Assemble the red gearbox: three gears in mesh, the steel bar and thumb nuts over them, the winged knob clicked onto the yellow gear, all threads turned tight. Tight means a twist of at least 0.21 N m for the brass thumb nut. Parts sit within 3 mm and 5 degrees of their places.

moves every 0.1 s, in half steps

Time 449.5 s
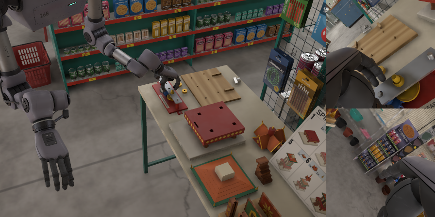C542 R426696397495594467561477425096t515488623i526605624m505606625r484606622l460602603e367693485 L513749566500600503407501462043t515482624i523425625m505424626r489460564l473462557e421692601

L500496500l500501503
L500494500
L500488500
L500478500
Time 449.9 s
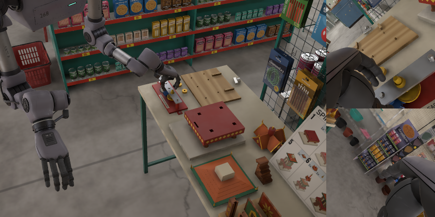C542 R426696397495594467561477425096t515488623i526605624m505606625r484606622l460602603e367693485 L513747566499600503407501463043t515482624i523425625m505424626r489460566l473462559e421692601

L500472500
L502472500500502500500
L504478502500506502500
L506486504500510502500
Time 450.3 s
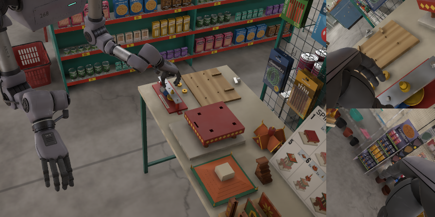C542 R426696397495594467561477425096t515488623i526605624m505606625r484606622l460602603e367693485 L513741567499600503406500465043t515482624i523425625m505424626r489460566l473462559e422692602

L515494509500522500500
L525498514498538500500
L533500518498554500500
L535502518498562500500
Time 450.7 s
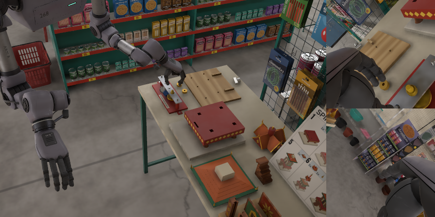C542 R426696397495594467561477425096t515488623i526605624m505606625r484606622l460602603e367693485 L519741569499600502400500495043t515482624i523425625m505424626r489460566l473462559e427690613

L533504516498564500500
L531506516498564500500
L531508518498566500500
L531510518496566500500
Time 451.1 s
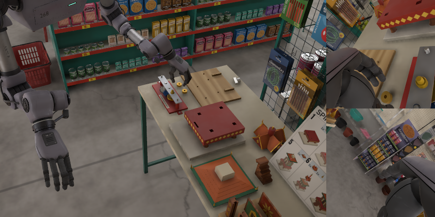C542 R426696397495594467561477425096t515488623i526605624m505606625r484606622l460602603e367693485 L525743573500600502409499540043t515482624i523425625m505424626r489460566l473462559e439681631

L531514516496566500500
L533518518498566502500
L531520514498556500500
L525516510498538500500
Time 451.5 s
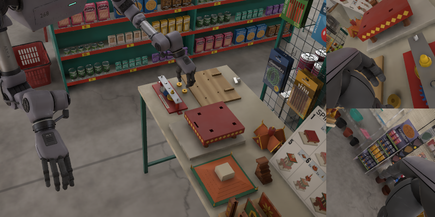C542 R427696397495594467561477425096t515488623i526605624m505606625r484606622l460602603e367693485 L532746576500600500433500574043t515482624i523425625m505424626r489460566l473462559e454672641

L510514505498522500500
L502508502500510500500
L500506502500504500500
hold
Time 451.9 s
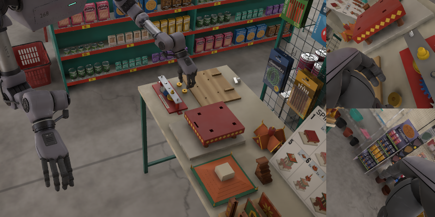C542 R426696397495594467561477425096t515488623i526605624m505606625r484606622l460602603e367693485 L532748576500600500439500579043t515482624i523425625m505424626r489460566l473462559e457671641

hold
hold
L500510500t500499500m500501499
L500520500
L500532498m500501500
